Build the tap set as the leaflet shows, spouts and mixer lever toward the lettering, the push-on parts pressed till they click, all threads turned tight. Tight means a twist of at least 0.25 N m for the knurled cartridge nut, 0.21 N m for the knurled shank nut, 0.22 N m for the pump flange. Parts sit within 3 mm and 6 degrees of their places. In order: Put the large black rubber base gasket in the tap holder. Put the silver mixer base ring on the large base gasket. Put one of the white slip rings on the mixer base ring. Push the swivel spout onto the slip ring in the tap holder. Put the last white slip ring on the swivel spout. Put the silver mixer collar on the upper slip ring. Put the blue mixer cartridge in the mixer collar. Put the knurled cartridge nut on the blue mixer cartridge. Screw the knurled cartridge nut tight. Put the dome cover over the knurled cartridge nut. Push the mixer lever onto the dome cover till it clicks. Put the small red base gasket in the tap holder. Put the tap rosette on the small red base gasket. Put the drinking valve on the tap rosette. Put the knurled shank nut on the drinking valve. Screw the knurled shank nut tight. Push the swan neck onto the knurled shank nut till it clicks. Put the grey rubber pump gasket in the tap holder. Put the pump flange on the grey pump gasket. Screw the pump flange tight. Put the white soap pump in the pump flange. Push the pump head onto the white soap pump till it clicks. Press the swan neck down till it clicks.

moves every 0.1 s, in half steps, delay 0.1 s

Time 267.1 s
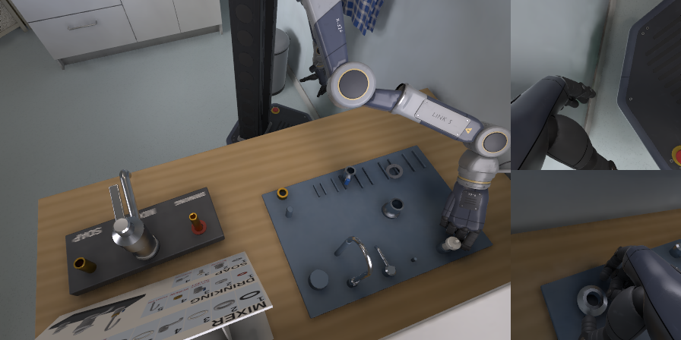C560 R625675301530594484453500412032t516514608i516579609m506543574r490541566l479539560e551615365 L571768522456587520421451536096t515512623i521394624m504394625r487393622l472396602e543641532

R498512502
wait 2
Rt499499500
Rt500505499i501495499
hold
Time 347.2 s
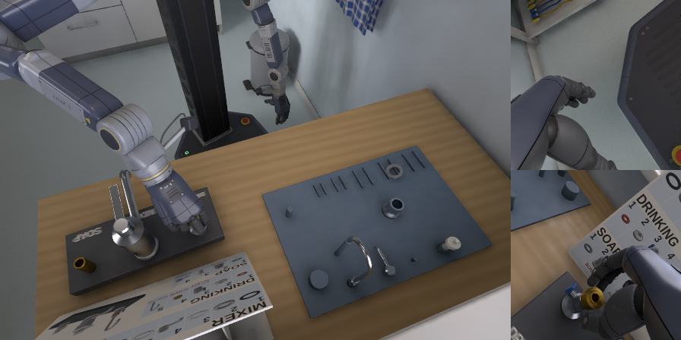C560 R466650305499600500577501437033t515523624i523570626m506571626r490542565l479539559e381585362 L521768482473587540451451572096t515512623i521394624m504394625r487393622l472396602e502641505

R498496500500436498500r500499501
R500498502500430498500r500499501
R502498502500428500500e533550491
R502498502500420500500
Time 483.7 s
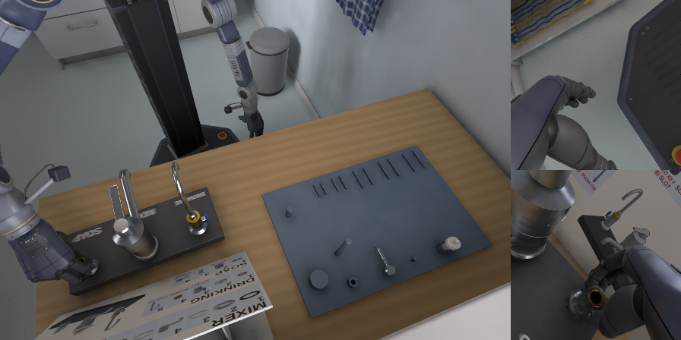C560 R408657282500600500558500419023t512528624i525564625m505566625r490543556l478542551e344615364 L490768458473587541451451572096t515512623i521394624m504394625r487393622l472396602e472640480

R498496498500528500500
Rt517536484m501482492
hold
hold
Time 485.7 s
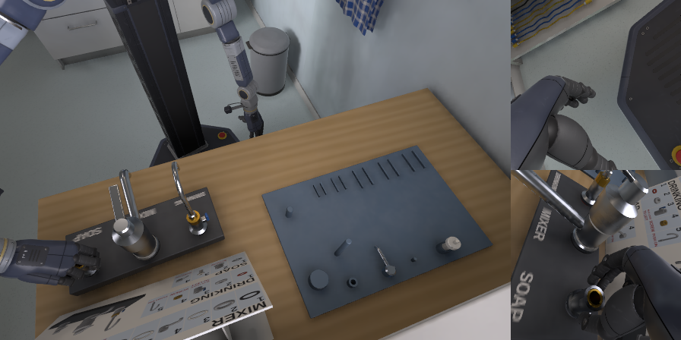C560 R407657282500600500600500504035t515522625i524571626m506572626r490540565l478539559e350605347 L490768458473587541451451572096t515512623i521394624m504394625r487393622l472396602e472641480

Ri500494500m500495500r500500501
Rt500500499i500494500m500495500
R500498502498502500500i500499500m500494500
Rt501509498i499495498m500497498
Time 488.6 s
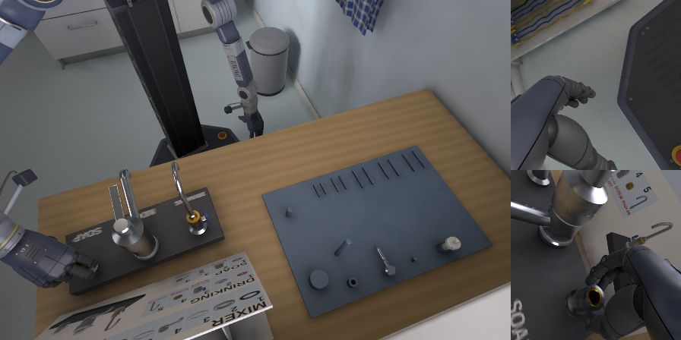C560 R407657282500600500591500458037t511521624i525572625m506573625r490541558l478541553e345610357 L490768457473587541451451572096t515512623i521394624m504394625r487393622l472396602e472641480

Rt502500500
Rr500500504l500500502
Rr500500502l500500502
Rr500500502l500499502
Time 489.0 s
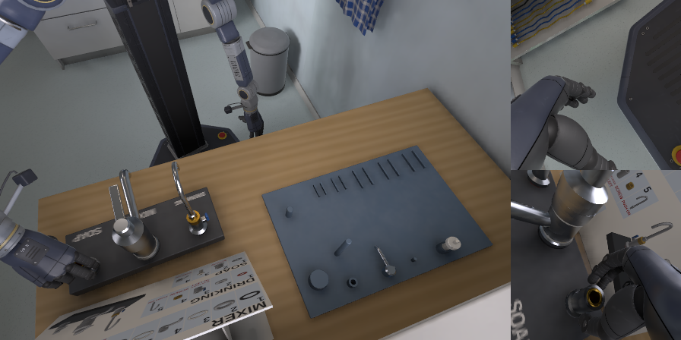C560 R407657282500600500591500458039t514520624i524574625m506574625r490540565l478540557e345610357 L490768457473587541451451572096t515512623i521394624m504394625r487393622l472396602e472641480

Rl501499503
R500494502r500500501
R500472502
R500448504t501500501e489474491
R500428504e485464487
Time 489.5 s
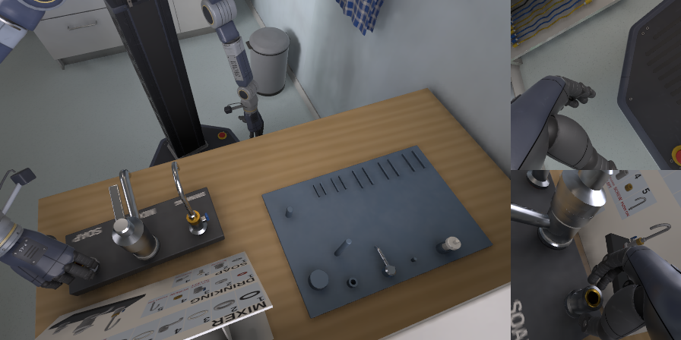C560 R407653282500600500591500458039t514520624i524574625m506574625r490540566l479539560e343607356 L490768457473587541451451572096t515512623i521394624m504394625r487393622l472396602e472641480

R500418502t501500500e487460485
R500414502e490458483
R500412502e490456483
R502412504
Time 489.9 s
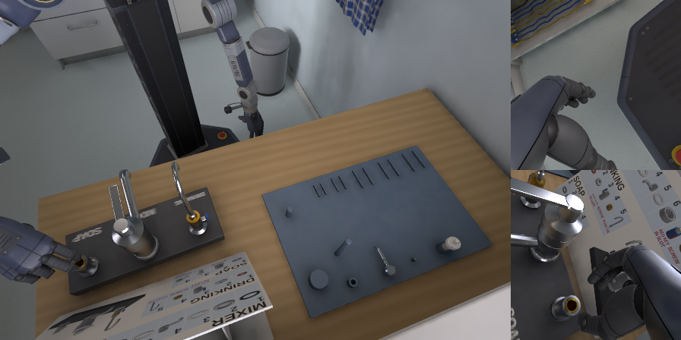C560 R407633282500600500591500458039t515520624i524574625m506574625r490540566l479539560e341598353 L490768457473587541451451572096t515512623i521394624m504394625r487393622l472396602e472640480

R502416504
R500430502
R500448502
R500472502
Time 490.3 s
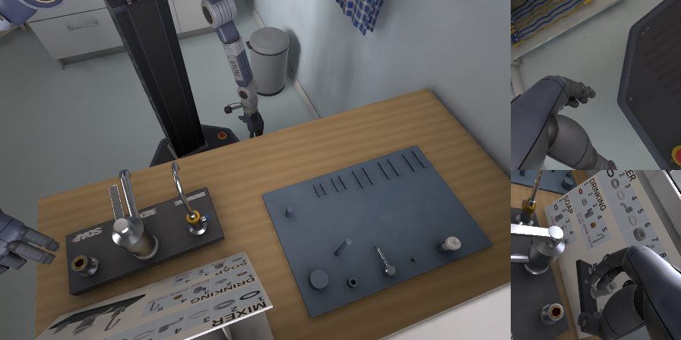C560 R407618282500600500591500458039t515520624i524574625m506574625r490540566l479539560e340591349 L490768458473587541451451572096t515512623i521394624m504394625r487393622l472396602e472641480

hold
hold
hold
B501502501
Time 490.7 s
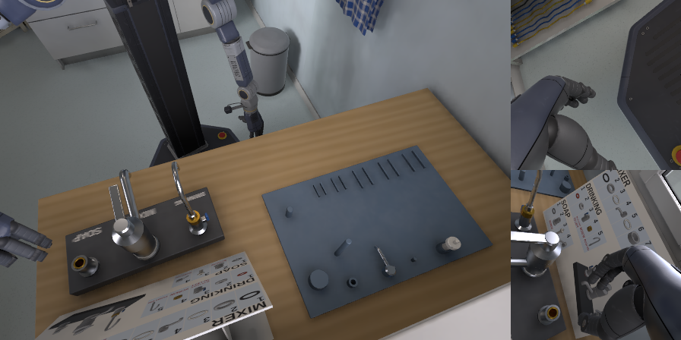C560 R407617282500600500591500458039t515520624i524574625m506574625r490540566l479539560e340590349 L490768457473587541451451572096t515512623i521394624m504394625r487393622l472396602e472641480

B503508503
B507517507
B510526510
R511496505 B513535514
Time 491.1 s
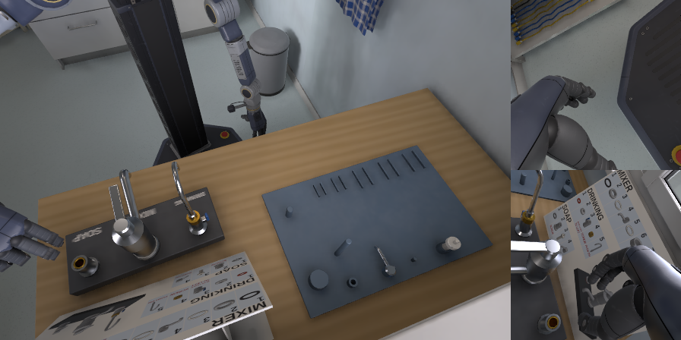C560 R417617283501600500592499460039t515520624i524574625m506574625r490540566l479539560e349590349 L497768460472587540450451571096t515512623i521394624m504394625r487393622l472396602e478641482

B516542517
B519548519
B520554521
B521558523
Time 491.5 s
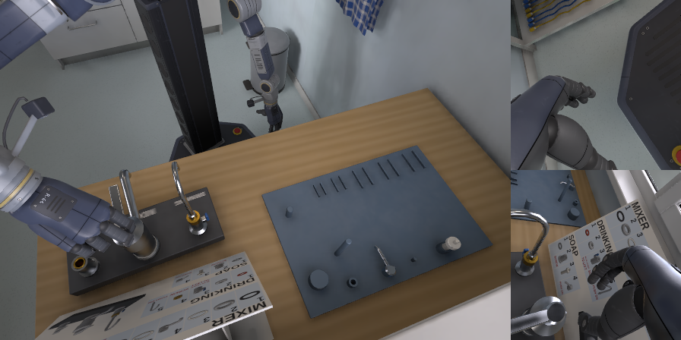C560 R449617288500600500594500466039t515520624i524574625m506574625r490540566l479539560e377590350 L518768470470587538446451568096t515512623i521394624m504394625r487393622l472396602e498641491

B522560524
B523562525
B524563525
B523562525
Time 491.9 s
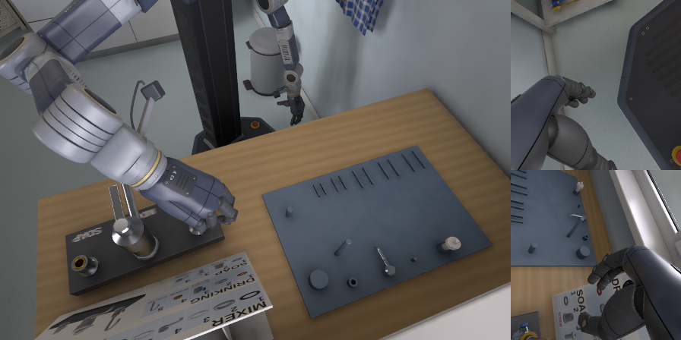C560 R489617298500600500596500473039t515520624i524574625m506574625r490540566l479539560e412590354 L544768484467587536441451564096t515512623i521394624m504394625r487393622l472396602e522641503

B522559524
B521555522
B519550520
B517545518
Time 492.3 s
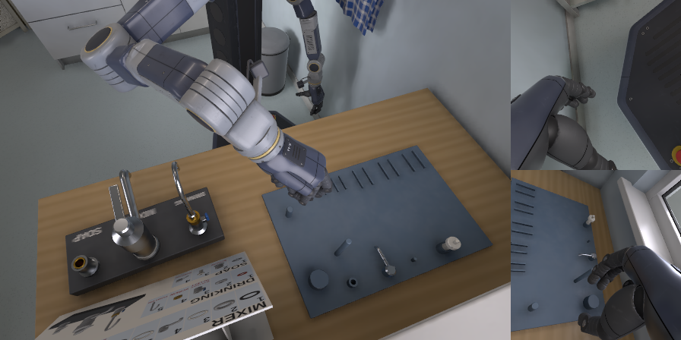C560 R529617310500600500598500480039t515520624i524574625m506574625r490540566l479539560e444590359 L569769500464587533436451559096t515512623i521394624m504394625r487393622l472396602e543641516

B514538515
B511530512
B508521508
B505512505
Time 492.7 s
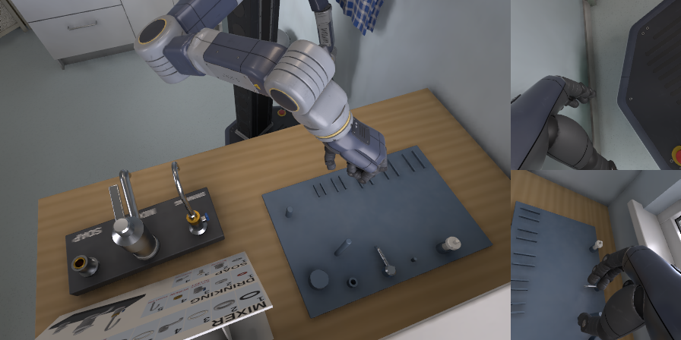C560 R545616317500600500599500483039t515520624i524574625m506574625r490540566l479539560e462590364 L579769507463587532434451557096t515512623i521394624m504394625r487393622l472396602e555640524

hold
hold
hold
hold
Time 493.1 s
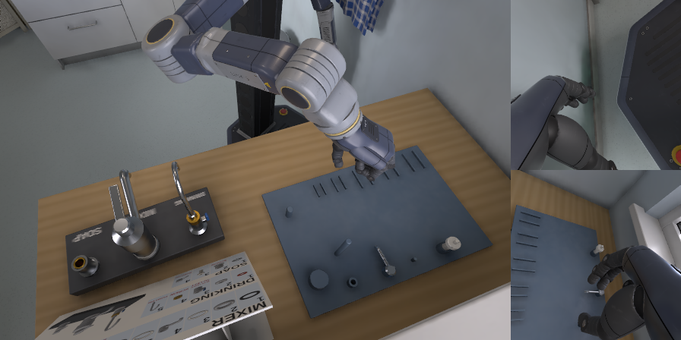C560 R545617316500600500599500484039t515520624i524574625m506574625r490540566l479539560e463590364 L579768507463587532434451557096t515512623i521394624m504394625r487393622l472396602e555641524

hold
hold
hold
hold
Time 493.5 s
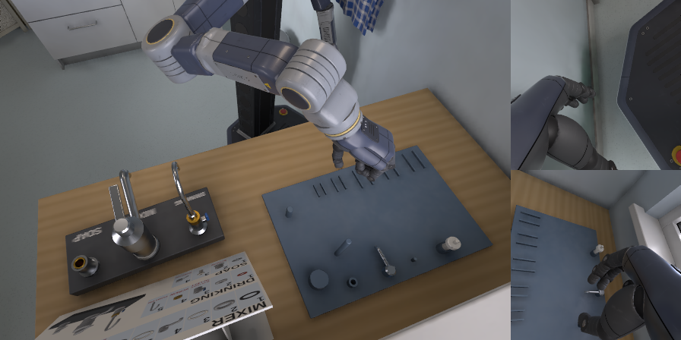C560 R546617316500600500599500484039t515520624i524574625m506574625r490540566l479539560e463590364 L579768508463587532434451557096t515512623i521394624m504394625r487393622l472396602e555641524

R524508494502512500500i500501500
R555520483502526498500
R580532472504538498500
R597538465506546497500e561498466
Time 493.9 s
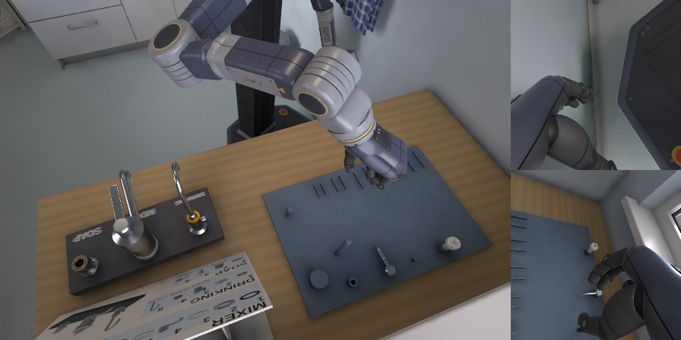C560 R556621312501600502594499467040t515520624i524575625m506574625r490540566l479539560e470591360 L579768508463587532434451557096t515512623i521394624m504394625r487393622l472396602e555641524

R607542462506550497500e575492463
R607542462504552498500e585496466
R607542464504552496500e594498471
R605540464501552494500
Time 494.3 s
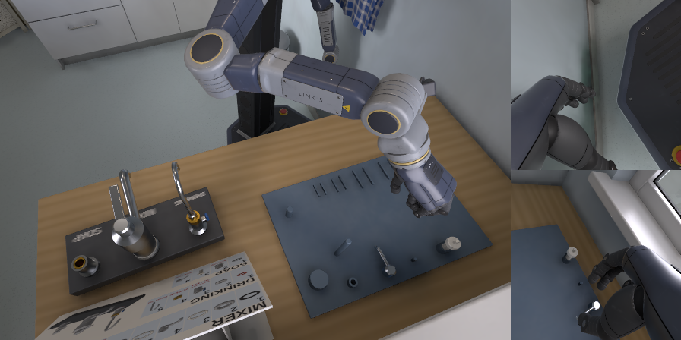C560 R580631303505600507575501434040t515520624i524575625m506574625r490540566l479539560e488590352 L579768507463587532434451557096t515512623i521394624m504394625r487393622l472396602e555641524

R605540462501554494500
R605544464501552494500
R597552467502548496500e627498506
R584558470502542496500
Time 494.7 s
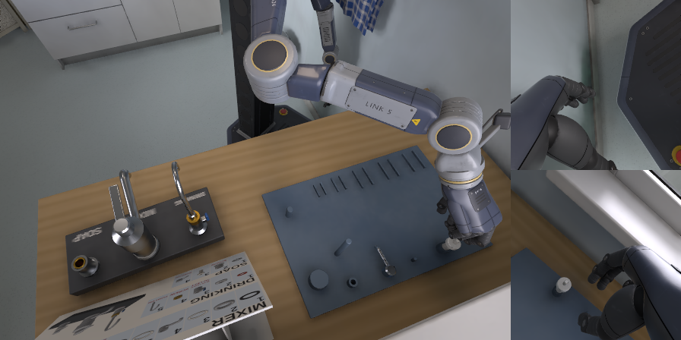C560 R603642295511599506544501410040t515520624i524575625m506574625r490540566l479539560e515590351 L579768508463587532434451557096t515512623i521394624m504394625r487393622l472396602e555641524

R550554481500526496500
R520550494498512498500
R502530500
hold
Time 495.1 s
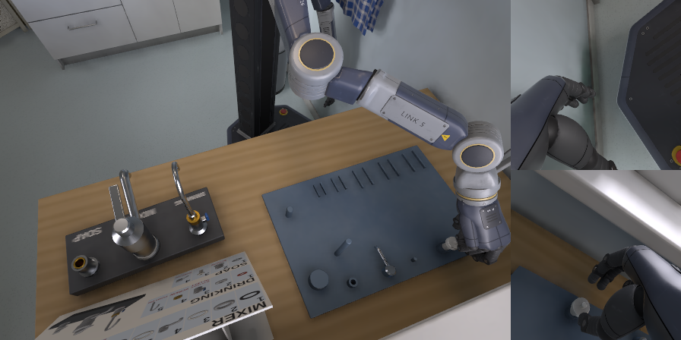C560 R610652292513599505533500406040t515520624i524575625m506574625r490540566l479539560e527593354 L579768508463587532434451557096t515512623i521394624m504394625r487393622l472396602e555640524

hold
hold
R498520502
R496540504
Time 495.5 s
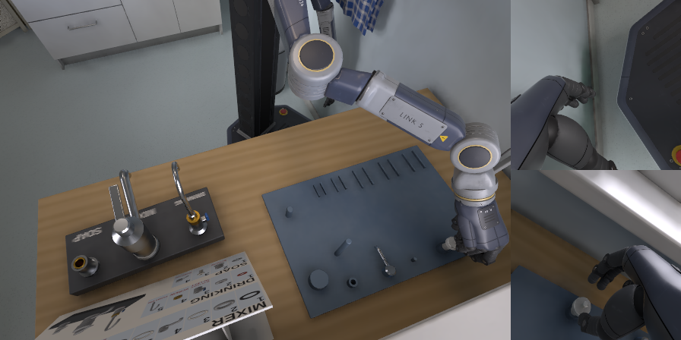C560 R610654292513599505533500406040t515520624i524575625m506574625r490540566l479539560e527594354 L579768508463587532434451557096t515512623i521394624m504394625r487393622l472396602e555640524

R496542504
R498534502
R498518502
hold
